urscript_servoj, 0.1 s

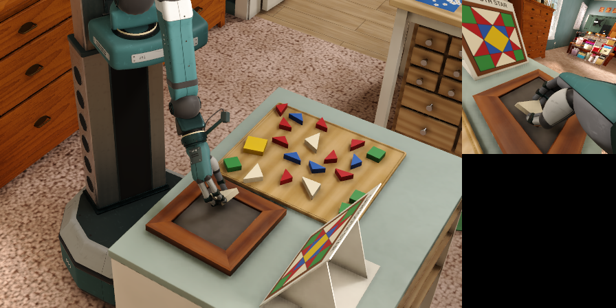R joints 8 43 120 -31 44, 621 -39 56, 36 38 -85, 75 -66 2, 29, tips 16 25 124, 24 68 125, 6 70 125. Torso joints 644. Base. Camera 1789 -756 1352, -64 41 -65, 51 86 4
servoj([0.1314, 0.7453, 2.0999, -0.5418, 0.7762])
rq_move(179)
set_thumb([0.016, 0.025, 0.124])
set_index([0.024, 0.068, 0.125])
set_middle([0.006, 0.070, 0.125])
set_torso([0.644])
set_base([0.000, 0.000, 0.0000])

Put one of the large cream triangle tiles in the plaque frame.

servoj([0.1313, 0.7784, 2.0920, -0.5673, 0.7763])
rq_move(218)
set_thumb([0.016, 0.029, 0.124])
set_index([0.024, 0.066, 0.125])
set_middle([0.006, 0.067, 0.124])
set_base([0.000, 0.000, 0.0005])
